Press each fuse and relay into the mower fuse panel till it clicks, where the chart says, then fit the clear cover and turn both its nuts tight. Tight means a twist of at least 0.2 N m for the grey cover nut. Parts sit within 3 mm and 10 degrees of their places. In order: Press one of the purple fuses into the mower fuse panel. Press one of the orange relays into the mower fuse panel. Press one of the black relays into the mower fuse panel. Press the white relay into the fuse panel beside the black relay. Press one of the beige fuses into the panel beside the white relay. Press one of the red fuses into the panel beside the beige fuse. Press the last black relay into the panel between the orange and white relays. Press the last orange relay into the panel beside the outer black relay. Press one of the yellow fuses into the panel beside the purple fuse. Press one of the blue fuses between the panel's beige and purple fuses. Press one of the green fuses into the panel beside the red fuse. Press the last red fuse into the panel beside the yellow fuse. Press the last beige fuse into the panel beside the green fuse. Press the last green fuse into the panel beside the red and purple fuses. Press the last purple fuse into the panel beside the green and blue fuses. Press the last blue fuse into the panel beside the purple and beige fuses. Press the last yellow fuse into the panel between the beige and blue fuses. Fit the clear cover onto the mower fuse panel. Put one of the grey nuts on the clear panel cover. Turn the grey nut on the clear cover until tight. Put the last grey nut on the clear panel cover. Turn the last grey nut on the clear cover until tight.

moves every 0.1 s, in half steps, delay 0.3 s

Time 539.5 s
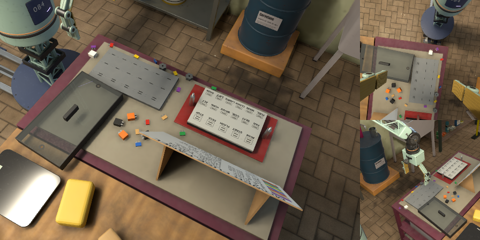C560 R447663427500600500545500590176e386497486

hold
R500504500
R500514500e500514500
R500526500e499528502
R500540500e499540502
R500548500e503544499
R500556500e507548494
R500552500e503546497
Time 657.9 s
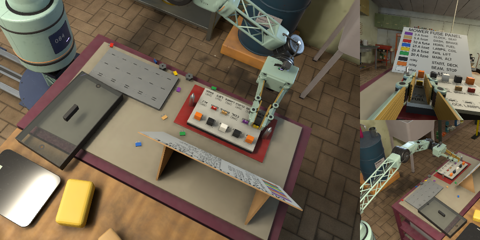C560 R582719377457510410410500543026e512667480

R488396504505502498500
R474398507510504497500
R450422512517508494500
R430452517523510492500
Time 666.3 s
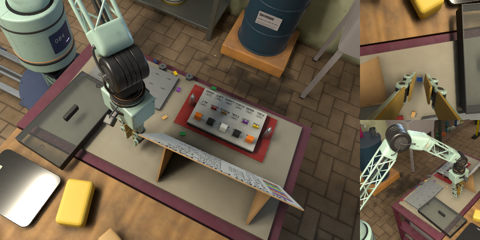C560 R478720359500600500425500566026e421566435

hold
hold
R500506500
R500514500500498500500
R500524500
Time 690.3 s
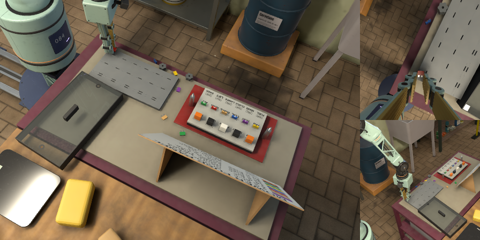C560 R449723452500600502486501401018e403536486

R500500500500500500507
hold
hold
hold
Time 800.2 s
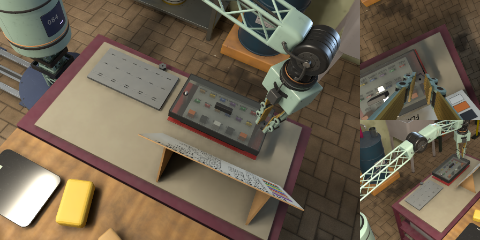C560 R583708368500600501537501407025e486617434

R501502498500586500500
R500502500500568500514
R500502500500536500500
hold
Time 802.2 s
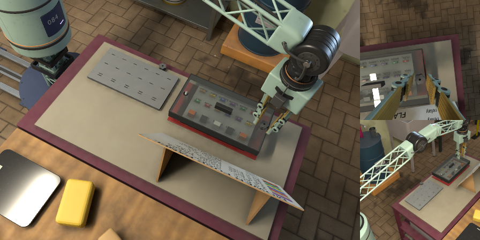C560 R583708368499600500584501446039e486616434

R500500500500414500500
R500500500500414500500
R500500500500414500500
R500500500500414500500
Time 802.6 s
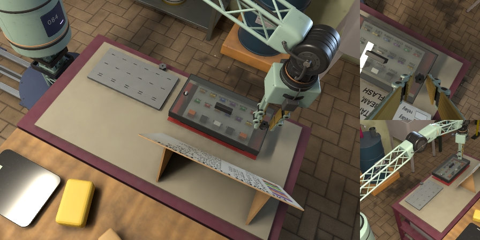C560 R583708368500600500600500504039e486616434

R500500500500414500500
R500500500500414500500
R500500500500414500500
R500500500500414500500
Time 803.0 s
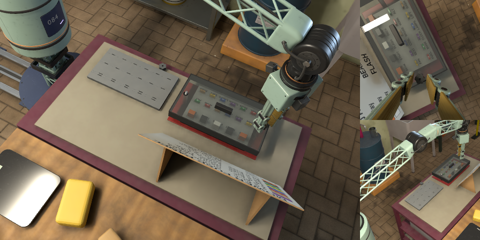C560 R583708368500600500579500562039e486616434

R500500500500414500500
R500500500500414500500
R500500500500416500500
R500500500500414500500
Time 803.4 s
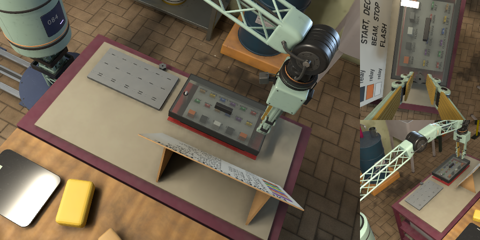C560 R583708368500600500535500594039e486616434

R500500500500414500500
R500500500500414500500
R500500500500414500500
R500500500500414500500
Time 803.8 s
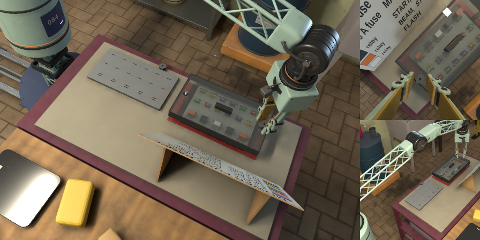C560 R583708368500600500475500597039e486615434

R500500500500414500500
R500500500500414500500
R500500500501414498500
R500500500501414498500
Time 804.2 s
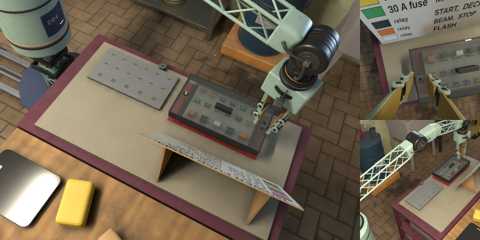C560 R583708368500600500419500558039e486616434

R500500500500416500500
R500500500498440499500
R500500500500472500500
R500498500500494500500
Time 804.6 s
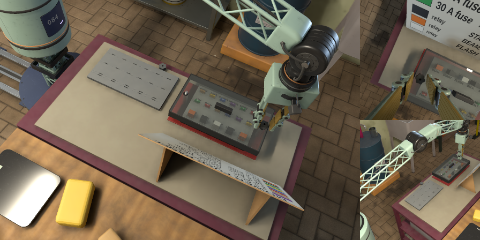C560 R583708368500600501400500500039e485615434

hold
hold
hold
R500500500500500500461
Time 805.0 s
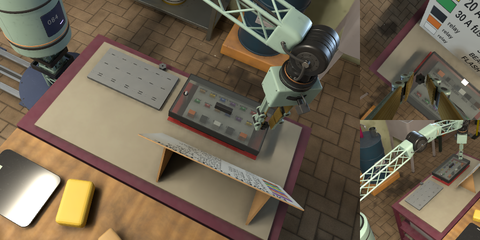C560 R584708368500600500401500487039e486615434

hold
hold
hold
hold
hold
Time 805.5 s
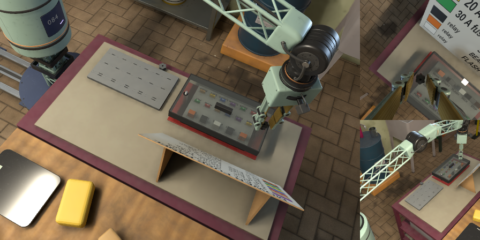C560 R584708368500600500401500488030e486615434

R502500501500510500500
R502500501500542500500
R502500501500572500500
R502500501500586500500
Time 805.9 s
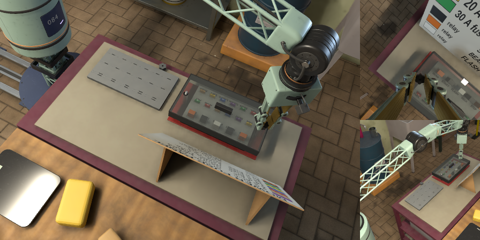C560 R583708368500600500401500488025e486615434

R502500501500586500500
R502500501500586500500
R502500501500588500500
R502500501500588500500
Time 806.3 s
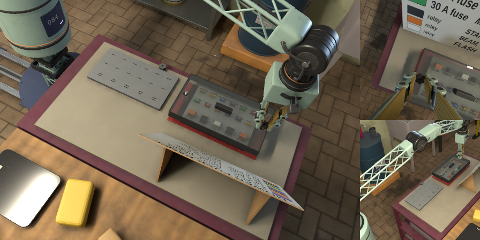C560 R583708368500600500407500536025e485615434

R502500501500588500500
R502500501500588500500
R502500501500588500500
R502500501500588500500
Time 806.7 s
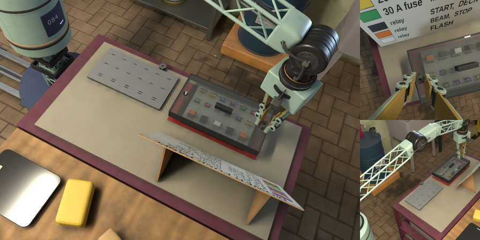C560 R583708368500600500445500584025e485614434

R502500501500588500500
R502500501500588500500
R502500501500586500500
R502500501500586500500
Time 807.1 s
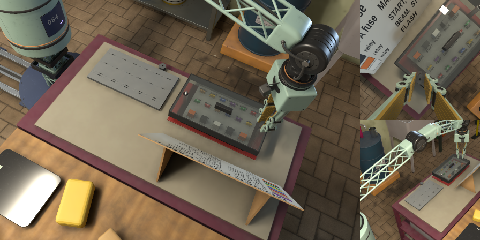C560 R583708369500600500504500600025e486614434

R503500499500586500500
R503500499500588500500
R503500499500588500500
R502500501500588500500
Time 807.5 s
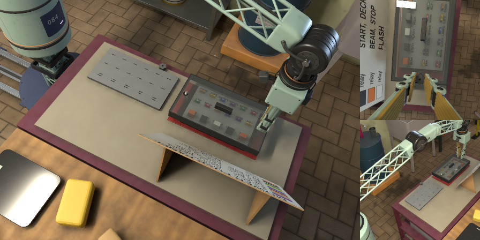C560 R583708369500600500561501579025e486615434

R502500501500588500500
R502500501500586500500
R500500500500586500500
R500500500500588500500
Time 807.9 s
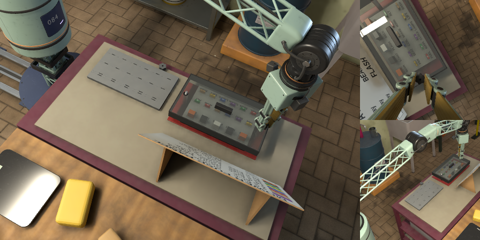C560 R583708369500600500596501528025e486616434

R500500500500588500500
R502500501500586500500
R502500501500586500500
R502500501500586500500
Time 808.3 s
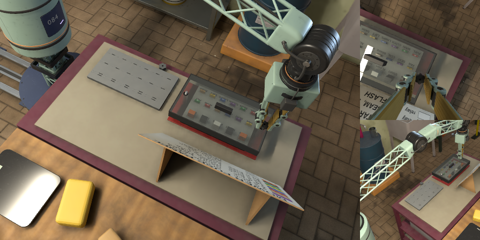C560 R583708369499600500594501467025e486616434

R500500500500586500500
R500500500500586500500
R500500500500586500500
R502500501500586500500
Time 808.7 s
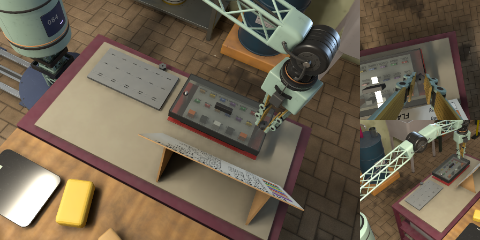C560 R583708369499600500557500418025e486616434

R502500501500586500500
R502500501500586500500
R500500500500570500514
R500500500500538500500
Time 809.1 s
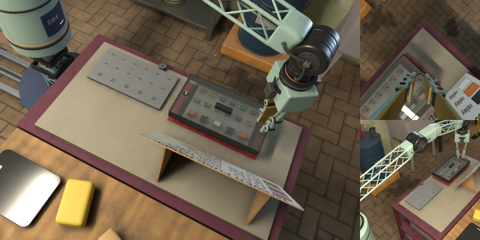C560 R583708368499600500500500400025e486616434

hold
hold
R500500500
hold
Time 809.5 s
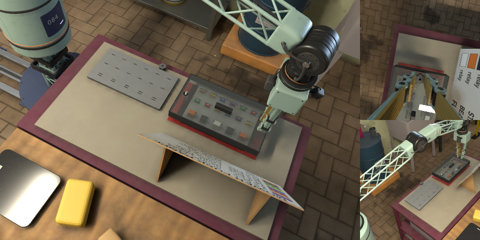C560 R583708369500600500460500408038e486616434

R500500500500484500500
R500500500500452500500
R500500500500424500500
R500500500500414500500
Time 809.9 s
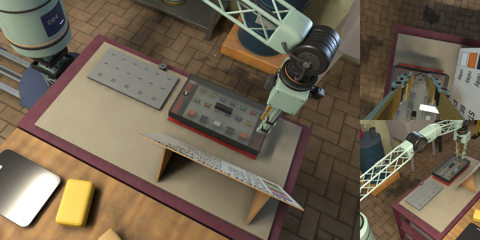C560 R583708369500600500464500407039e486616434

R500500500500414500500
R500500500500414500500
R500500500500414500500
R500500500500414500500
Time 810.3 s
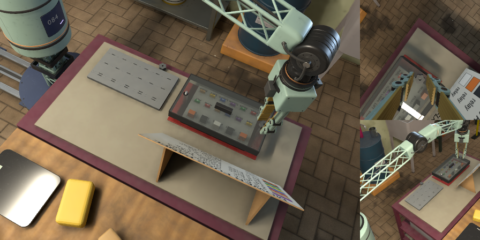C560 R583708369499600500512500401039e486617434

R500500500500414500500
R500500500500414500500
R500500500500414500500
R500500500500414500500
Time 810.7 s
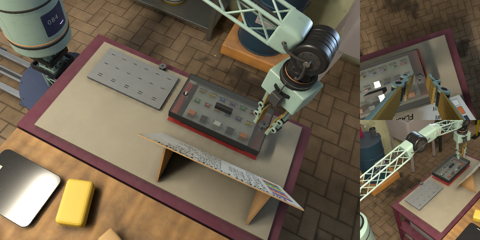C560 R583708368499600500573500432039e486616434

R500500500500414500500
R500500500500414500500
R500500500500414500500
R500500500500414500500
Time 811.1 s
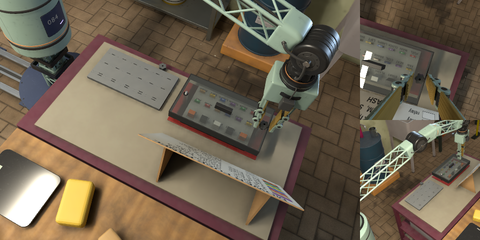C560 R583709368500600500599500487039e486616434

R500500500500414500500
R500498500500414500500
R500500500500414500500
R500500500500416500500
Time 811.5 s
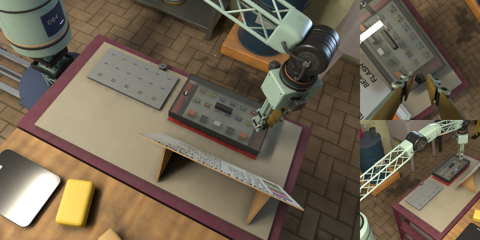C560 R583708368500600500588500547039e486615434

R500500500500414500500
R500500500500414500500
R500500500500414500500
R500500500500414500500
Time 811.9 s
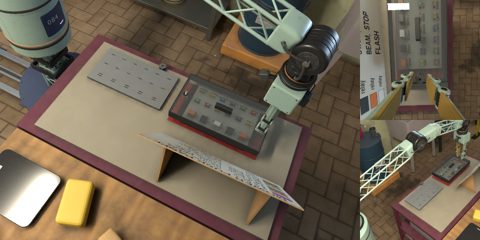C560 R583709368500600500544500590039e486615434

R500500500500414500500
R500500500500414500500
R500500500498414499500
R500500500500414500500
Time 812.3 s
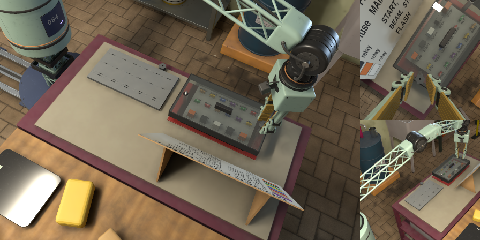C560 R583708369500600500484500599039e486615434

R500498500500414500500
R501502498500414500500
R500500500500414500500
R502498501500414500500
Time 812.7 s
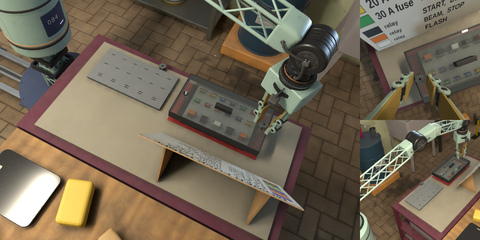C560 R583709368500600500430500571039e486615434

R502500501500416500500
R499500502500416500500
R498500499500436500500
R500502500500468500500
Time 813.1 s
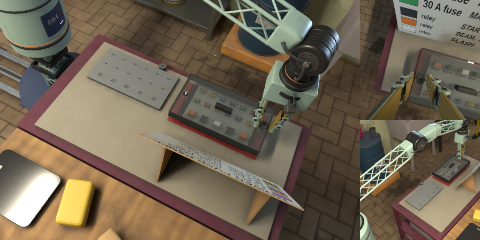C560 R584708368500600500402500517039e486616434

R500500500
hold
R500500500500502500461
hold
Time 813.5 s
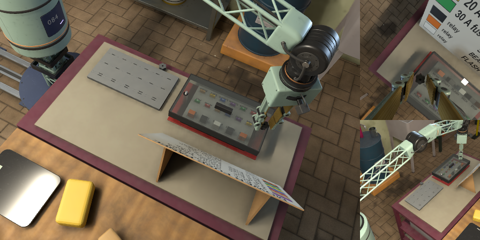C560 R583708369500600500401500488039e486616434

hold
hold
hold
hold
hold
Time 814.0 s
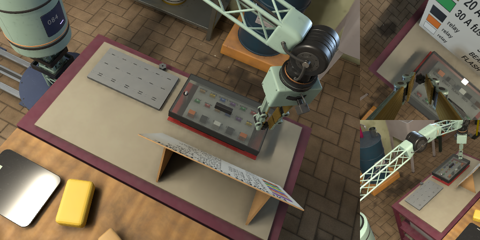C560 R583709369500600500401500488025e486615434

R503498499500522500500
R503500499500554500500
R502500501500578500500
R502500501500586500500
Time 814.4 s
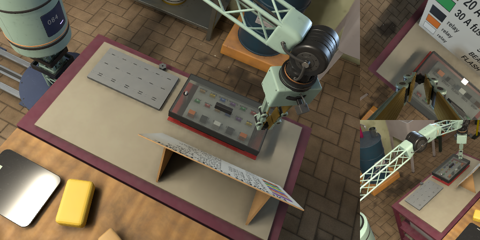C560 R583709369500600500401500489025e486616434

R500500500500588500500
R501500498500588500500
R501500498500588500500
R502500501500586500500
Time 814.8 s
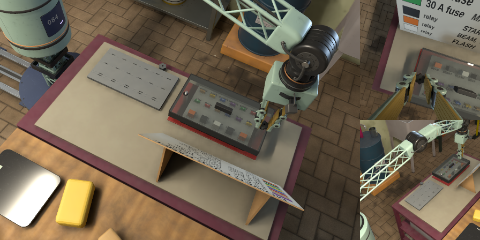C560 R583709369500600500409500542025e486615434

R502500501500586500500
R502500501500586500500
R500500500500586500500
R500500500500586500500
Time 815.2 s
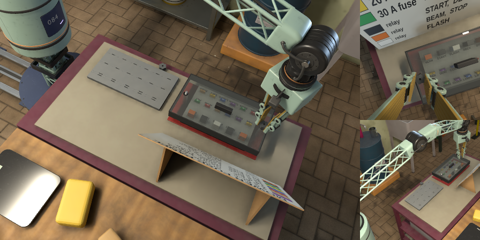C560 R583709369500600500451500587025e486615434

R500500500500586500500
R500500500500586500500
R502500501500586500500
R502500501500586500500
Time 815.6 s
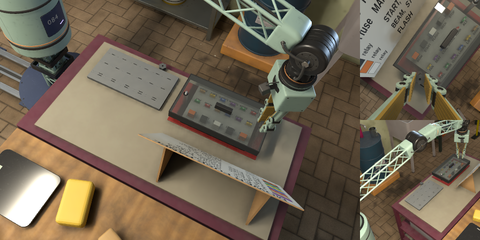C560 R583709368500600500511500599025e486615434

R500500500500586500500
R500498500500586500500
R500498500500586500500
R502498501500586500500
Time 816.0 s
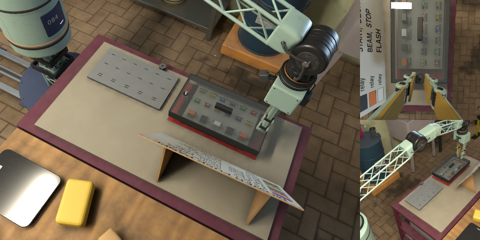C560 R583709368500600500567500574025e486615434

R502500501500586500500
R502500501500586500500
R500500500500586500500
R500500500500586500500
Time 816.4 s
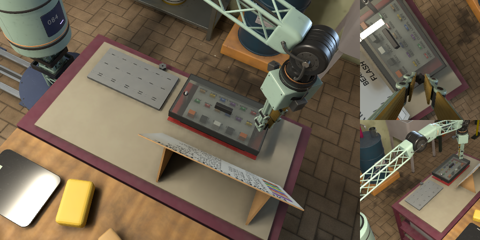C560 R583709368500600500598500522025e486615434

R502500501500586500500
R502498501500586500500
R502498501500586500500
R502500501500586500500
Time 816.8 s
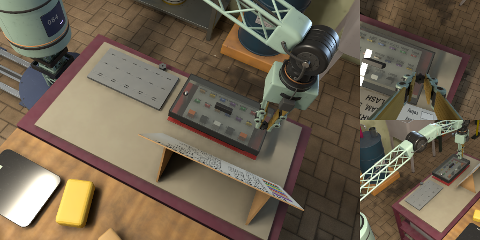C560 R583709368500600500592500461025e486616434

R502500501500586500500
R502500501500586500500
R502500501500586500500
R502500501500586500500
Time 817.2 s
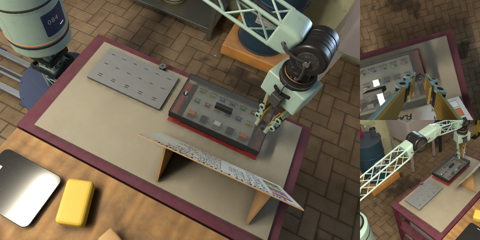C560 R583709368500600500552500415025e486616434

R502500501500586500500
R502498501500584500514
R502498501500558500500
R502498501500526500500
